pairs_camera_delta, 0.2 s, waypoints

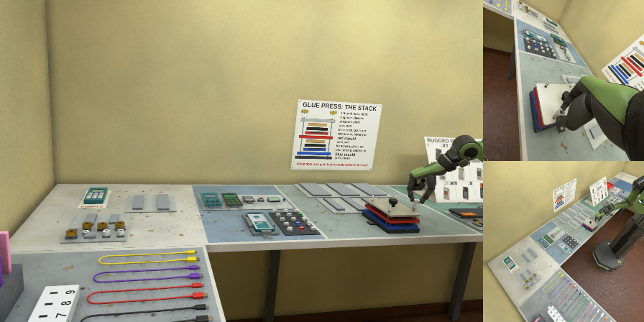R 599 129 1234, -9 97 24, -88 -19 44, 4, tips 15 34 124, 15 62 125, 7 45 64, -10 42 57. Base. Camera 478, 7 -97 -23

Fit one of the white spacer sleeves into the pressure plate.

position x=-3 y=-1 z=+3 grip=-4 thumb thumb_x=+0 thumb_y=+7 thumb_z=-2 index index_x=+1 index_y=-7 index_z=-2 middle middle_x=+0 middle_y=+0 middle_z=+0 ring ring_x=+0 ring_y=-1 ring_z=+0 | base forward=-1 left=+0 turn_left=+0.0
